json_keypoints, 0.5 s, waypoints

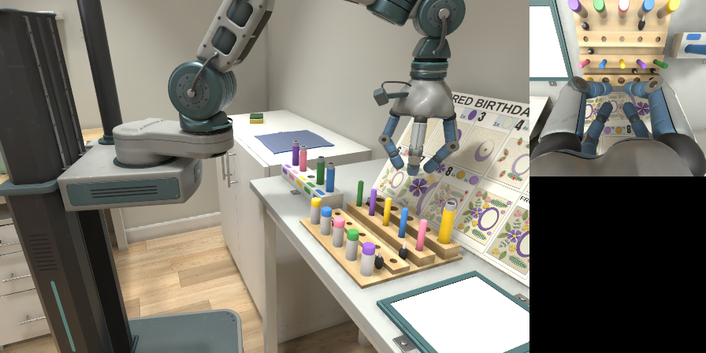R 609 -209 165, -1 0 -100, 51 86 0, 34, tips 0 -27 157, 27 0 158, 0 26 157, -26 0 158. Base. Camera 255 -813 406, 9 92 -38, 99 -11 -3
{"arm": {"points": [609.3, -209.8, 284.8, 594.6, -232.6, 164.8, 622.4, -186.3, 164.8], "thumb": [0.0, -26.5, 157.1], "index": [26.7, 0.0, 157.8], "middle": [0.0, 26.5, 157.4], "ring": [-26.3, 0.0, 157.6]}, "base": [0.0, 0.0, 0.000]}

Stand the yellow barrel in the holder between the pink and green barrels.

{"arm": {"points": [642.8, -283.4, 269.3, 629.0, -306.8, 149.4, 656.6, -260.7, 149.2], "thumb": [0.0, -26.6, 157.1], "index": [26.9, 0.0, 157.8], "middle": [0.0, 26.6, 157.4], "ring": [-26.9, 0.0, 157.5]}, "base": [0.1, 0.0, 0.000]}
